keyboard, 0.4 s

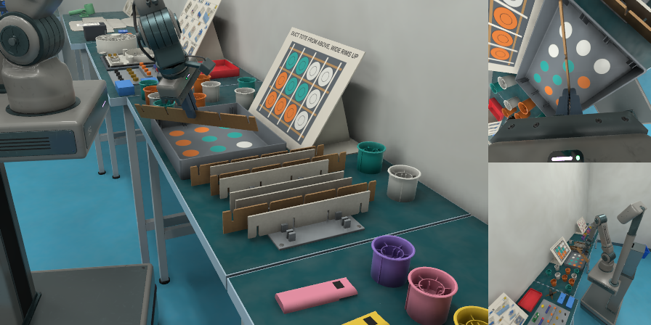R -123 360 1041, 20 90 39, -34 44 -83, 2. Base. Camera 1236, 0 43 90, 100 1 0

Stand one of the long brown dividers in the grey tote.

> a17 r2 w10 k7 e14 j4 x2
